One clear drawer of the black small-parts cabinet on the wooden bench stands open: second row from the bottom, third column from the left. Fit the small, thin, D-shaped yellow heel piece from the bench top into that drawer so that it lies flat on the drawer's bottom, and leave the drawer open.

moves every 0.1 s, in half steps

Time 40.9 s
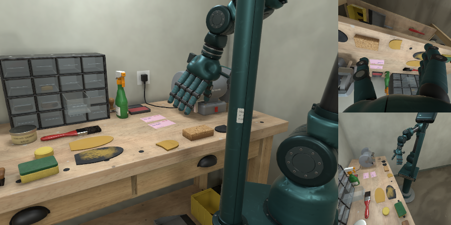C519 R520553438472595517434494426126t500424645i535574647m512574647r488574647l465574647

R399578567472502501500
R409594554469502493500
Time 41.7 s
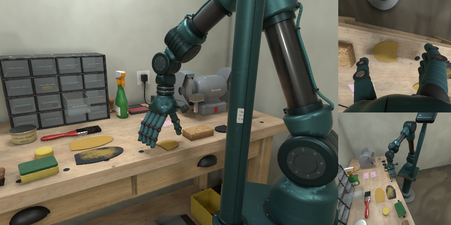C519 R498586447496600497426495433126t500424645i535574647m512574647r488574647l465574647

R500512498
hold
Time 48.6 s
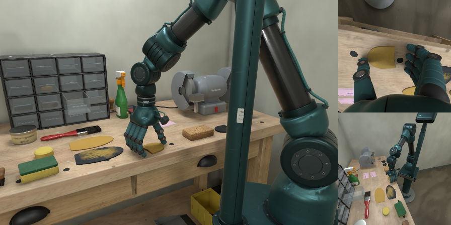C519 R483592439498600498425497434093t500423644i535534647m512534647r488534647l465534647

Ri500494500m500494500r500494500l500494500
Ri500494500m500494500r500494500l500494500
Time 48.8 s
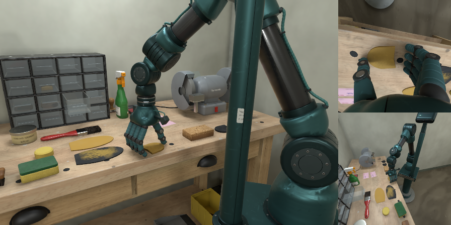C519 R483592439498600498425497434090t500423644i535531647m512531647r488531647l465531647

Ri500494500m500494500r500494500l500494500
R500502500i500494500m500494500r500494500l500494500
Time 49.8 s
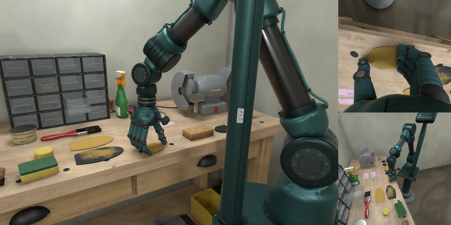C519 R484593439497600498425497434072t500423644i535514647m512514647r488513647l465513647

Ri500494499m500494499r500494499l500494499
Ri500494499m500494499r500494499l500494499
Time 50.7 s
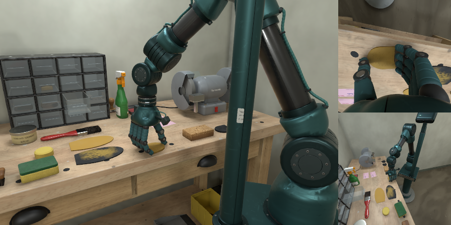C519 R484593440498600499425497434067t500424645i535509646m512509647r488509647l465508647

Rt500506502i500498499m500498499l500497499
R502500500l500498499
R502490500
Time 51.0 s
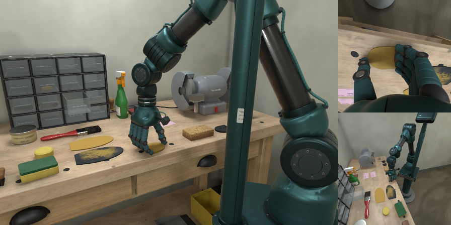C519 R484593440498600498425497434067t500424644i535509646m512509646r488509647l465508646

R500476502500502500500
R495464506500506502500
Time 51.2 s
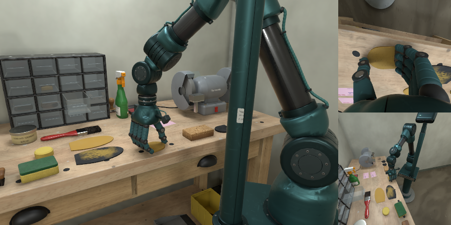C519 R484591440498600498425497434066t500424644i535509646m512509646r488509647l465509646

R487460515498516504500t500507503l500497499
R475460526499526508500
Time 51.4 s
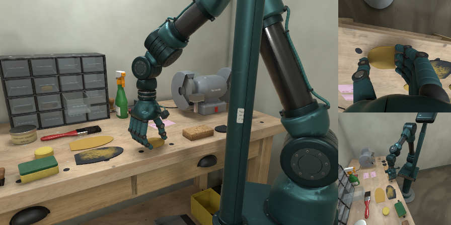C519 R483587441497600498422496438066t500424644i535509646m512509646r488509647l465508646

R456460538501534512500t500509504i500497499m500497499r500497499l500496499
R439456546505536515500
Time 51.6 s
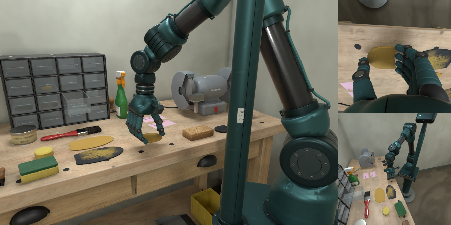C519 R479583444493600499416493447066t500424645i535509646m512509646r488509647l465508647

R426454555508538519500
R420450559510540521500
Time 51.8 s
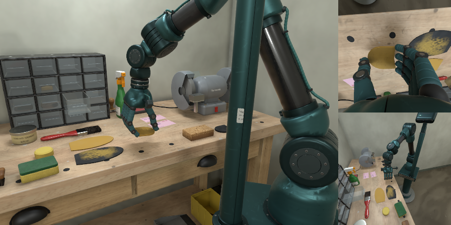C519 R472578450487599502410490458066t500425645i535509646m512509646r488509647l465508647

R416446560510542523500
R416446558510542521500
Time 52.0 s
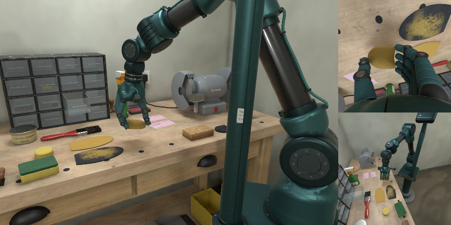C519 R464573456481598508406484471066t500425645i535509646m512509646r488509647l465508647

R417444554510542521500
R417442552510544523500
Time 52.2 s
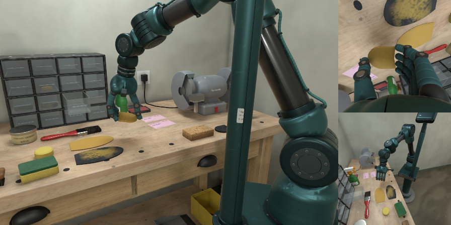C519 R456568461476596514404478484066t500425645i535509646m512509646r488509647l465508647

R419438549508544523500
R419438545508546523500
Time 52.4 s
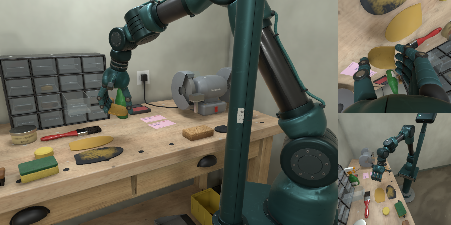C519 R447562467471593521404471498066t500425645i535509646m512509646r488509647l465508647

R426436539506546523500t500507503l500496498
R428436535506548525500
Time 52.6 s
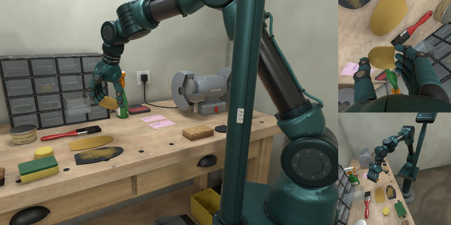C519 R440555471468591527408464513066t500425645i535509646m512509646r488509647l465508647

R431434534506548527500
R429434533507548529500
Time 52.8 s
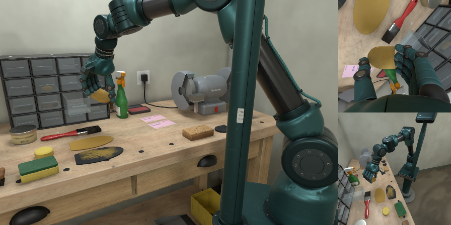C519 R433549474466588534414456527066t500424645i535509646m512509646r488509646l465508646

R431438534507546531500
R432448538509544533500
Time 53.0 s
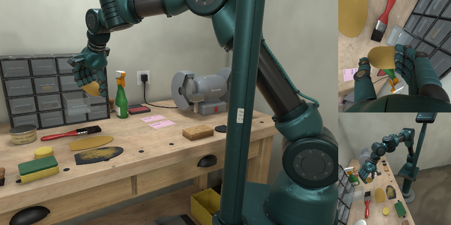C519 R426542478463583542425447539066t500424645i535509646m512509646r488509646l465508646

R434462542509544533500
R434478544511542533500
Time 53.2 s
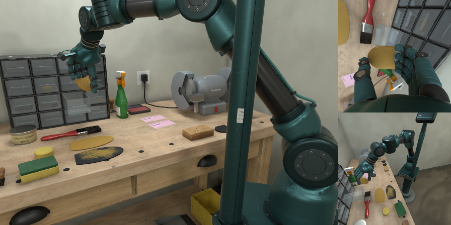C519 R419538482461578549438438548066t500424645i535509646m512509646r488509646l465508646

R442498545511536529500
R452508542510530525500
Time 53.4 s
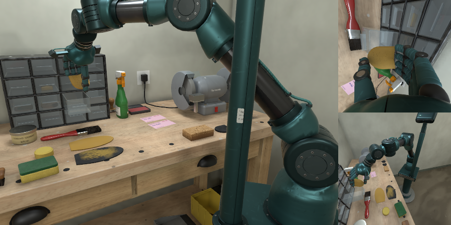C519 R413537487460572557451431553066t500424645i535509646m512509646r488509646l465508646

R464516537508524519500
R475516528507520515500
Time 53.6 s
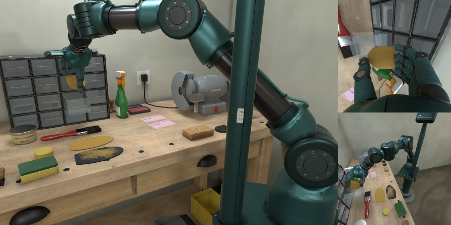C519 R409538491461568562461427555066t500424645i535509646m512509646r488509646l465508646

R486514519505514509500
R493508511504508504500t500507503i500499500l500497499
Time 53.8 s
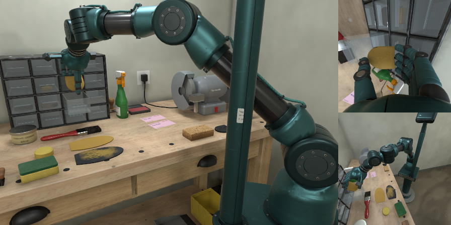C519 R408540493462565565466424556066t500424645i535509646m512509646r488509646l465508646

R495504506502504502500
R498502502
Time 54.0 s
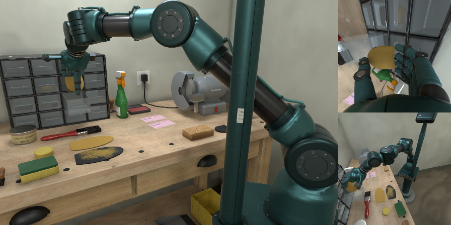C519 R408540494462565566468424556066t500424645i535509647m512509646r488509646l465508646

hold
hold
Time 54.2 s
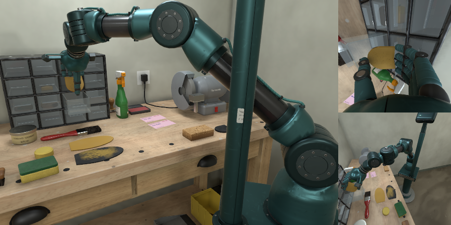C519 R407540493462565567468424556066t500424645i535509647m512509646r488509646l465508646

R498504502
R495510506
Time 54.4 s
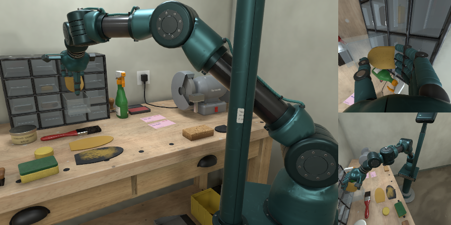C519 R407541494462565567468424556066t500424645i535509647m512509646r488509646l465508646

R493520513
R491526515502498500500
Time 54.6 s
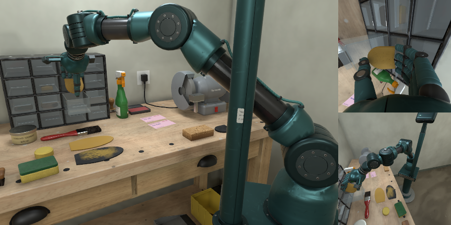C519 R406543495462564567468424556066t500424645i535509647m512509646r488509646l465508646

R493530513
R497532506
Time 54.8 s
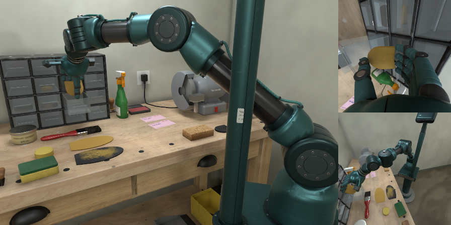C519 R406546496462564567468423555066t500424645i535509647m512509646r488509646l465508646

R498532504
R498532504t500506502i500498499m500499500r500498500
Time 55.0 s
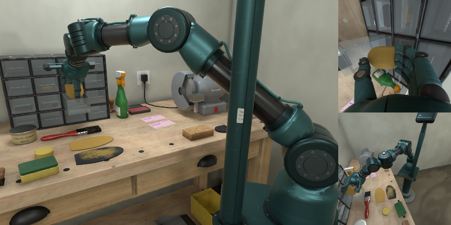C519 R405549496462564567468423555066t500424645i535509647m512509646r488509647l465508646

R497528508
R497524510
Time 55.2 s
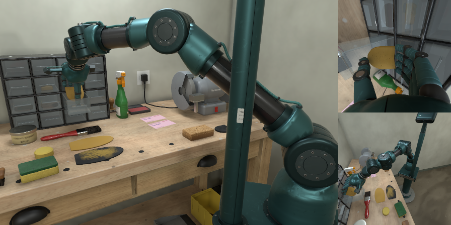C519 R405552497462564567468423555066t500424645i535509647m512509647r488509647l465508647

R495520508
R495518506
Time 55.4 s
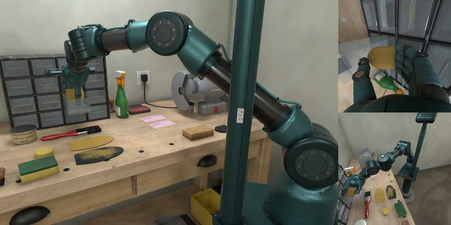C519 R405554498462564567468423555066t500424644i535509647m512509647r488509647l465508647

R498516504
R498518504
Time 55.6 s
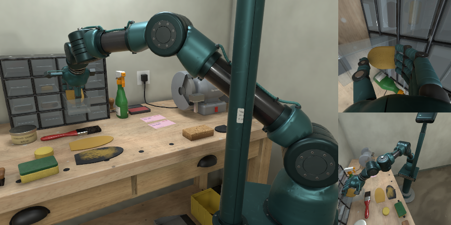C519 R405555498462564567468423555066t500424644i535509647m512509647r488509647l465508647

R498514502
R500512502
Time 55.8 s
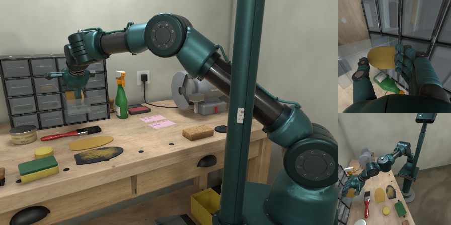C519 R404557499462564567468423555066t500424644i535509646m512509647r488509647l465508647

R500506502
R500502500
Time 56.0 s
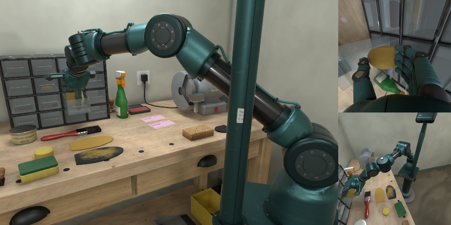C519 R404557499462564567468423555066t500424644i535509646m512509647r488509647l465508647

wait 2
R500500498t500503502i500499500r500499500l500498500
Rt500499500i500499500m500499500r500499500l500499500
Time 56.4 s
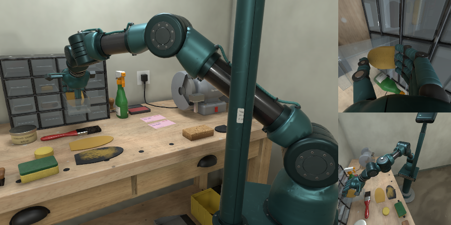C519 R404557499462564567468423555067t500424644i535509647m512509647r488509647l465508647

R502498496t500501500i500501500m500501500r500501500l500501500
R502496496t500501500
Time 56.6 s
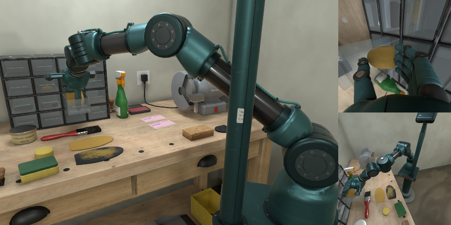C519 R404557498462564567468423555068t500423644i535509647m512509647r488509647l465508647

R502490496i500502500m500502500r500502500l500502500
R502484496i500502500m500502500r500502500l500502500
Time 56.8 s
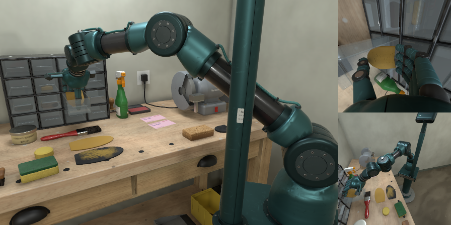C519 R405557498462564567468423555069t500423644i535510647m512510647r488510647l465510647

R505474492i500506500m500506500r500506500l500506500
R507468485t500501501i500509500m500509500r500508500l500509500
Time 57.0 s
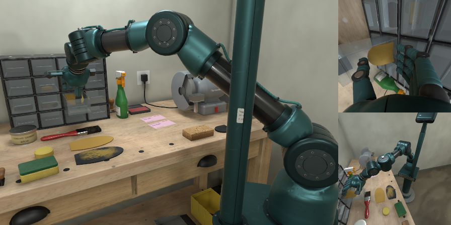C519 R405554497462564567468423555070t500424644i535512647m512512647r488512647l465512647

R512456479i500512500m500511500r500510500l500511500
R514446475t500499500i500510500m500509500r500508499l500510500
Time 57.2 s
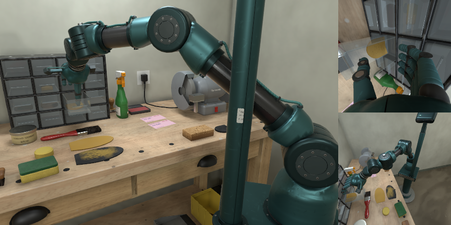C519 R406550495462564567468423555076t500424644i535519647m512519647r488518647l465518647

R521440468500496500500t500501500i500513500m500513500r500512499l500513500
R526438456496492500500t500501500i500517500m500517500r500517500l500517500
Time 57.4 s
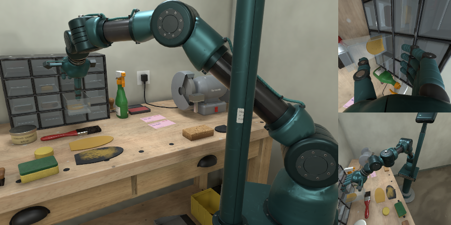C519 R408544492461564566467423555082t500423644i535525647m512525647r488523647l465524647

R531444451482488502500i500520500m500519500r500520500l500519500
R531456449465486507500i500522500m500522500r500523500l500522500
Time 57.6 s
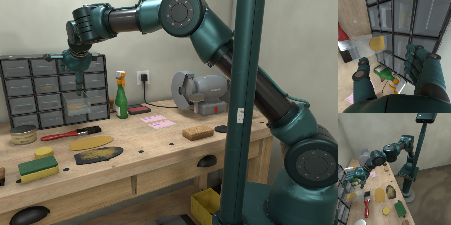C519 R411539487458566562466425557093t500424644i535537647m512536647r488535647l465536647

R535468449455486508500t500499500i500523500m500523500r500523500l500523500
R537476445451488503500i500518499m500519499r500523499l500519499
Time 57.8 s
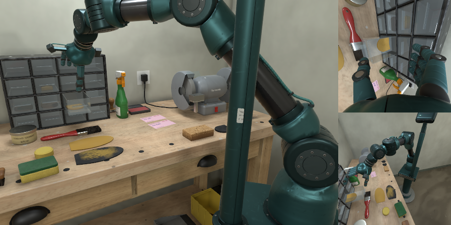C519 R414535482453573550465433565107t500424644i535551647m512550648r488550647l465550648

R540480439452490499500i500514500m500515500r500519500l500515500
R540482436456494496500i500515500m500516499r500512500l500516500
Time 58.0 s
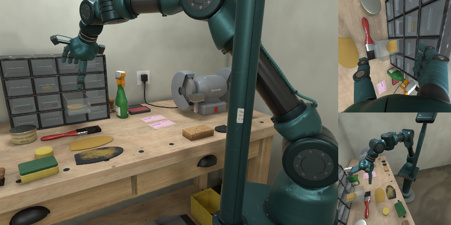C519 R417533476452580537463444574120t500424644i535561647m512561647r488563647l465561647

R540480436467498493500i500508500m500510500r500510499l500509500
R536482443478500494500i500507499m500507499l500508499
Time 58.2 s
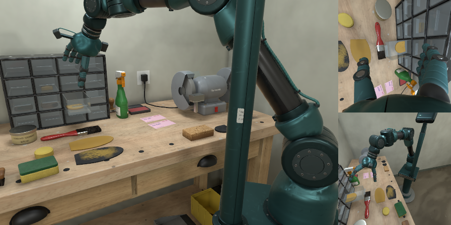C519 R421532469453584527461453579126t500424645i535570647m512571647r488570647l465570647

R526484454488500495500m500503500
R517488469i500504500r500502500
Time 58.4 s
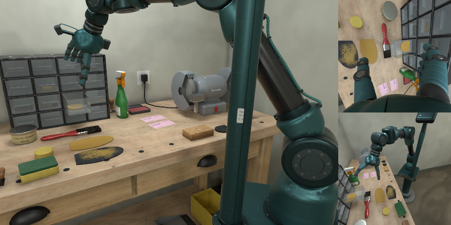C519 R425530464454586523461457581126t500424644i535572647m512573647r488573646l465573647

R507494485i500502500m500501500
R504498496498500500500
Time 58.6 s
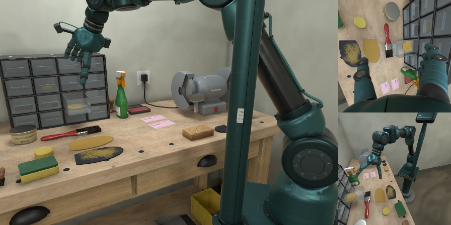C519 R426529462455586523460458582126t500423644i535574647m512574647r488574646l465574646

hold
hold
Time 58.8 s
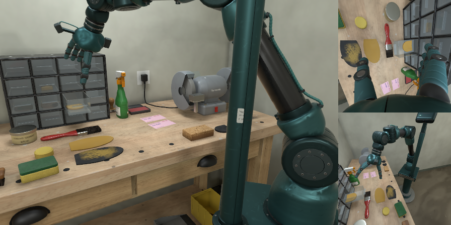C519 R426529462455587522460459582126t500423644i535574647m512574647r488574646l465574646

hold
hold
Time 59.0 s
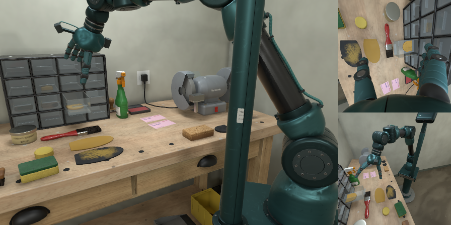C519 R426529462455587522460459582126t500423644i535574647m512574647r488574646l465574646

hold
hold
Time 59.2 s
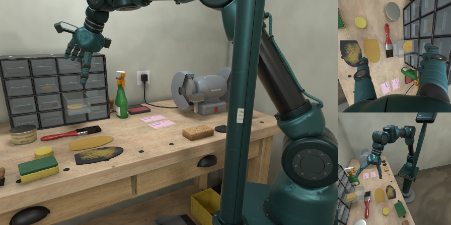C519 R426529462455587522460459582126t500423644i535574647m512574647r488574646l465574646

hold
hold
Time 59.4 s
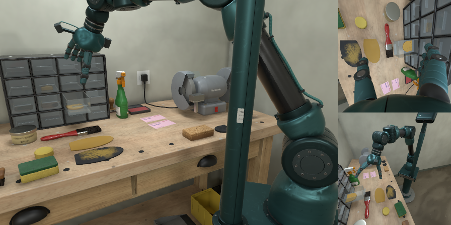C519 R426529462455587522460459582126t500423644i535574647m512574647r488574646l465574646

hold
hold
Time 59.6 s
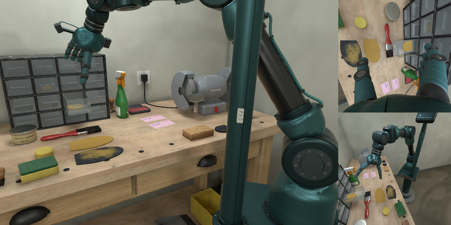C519 R426529462455587522460459582126t500423644i535574647m512574647r488574646l465574646

done
